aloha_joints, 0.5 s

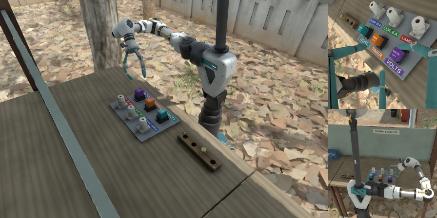R joints 81 97 -58 120 -47 74 -69, 410 -241 163, 15 67 -73, 7 -74 -66, 84, tips 0 -48 199, 42 24 199, -42 24 199. Torso joints 207. Base. Camera 897 639 775, -45 -60 -65, -80 60 1
[1.419, 1.701, -1.012, 2.093, -0.820, 1.290, -1.200, 0.48, 0.000, -0.048, 0.199, 0.042, 0.024, 0.199, -0.042, 0.024, 0.199, 0.207, 0.000, 0.000, 0.000]

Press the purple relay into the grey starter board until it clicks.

[1.663, 1.345, -0.699, 2.278, -1.258, 1.763, -0.567, 0.49, 0.000, -0.049, 0.199, 0.043, 0.024, 0.199, -0.043, 0.025, 0.199, 0.207, 0.000, 0.000, 0.000]
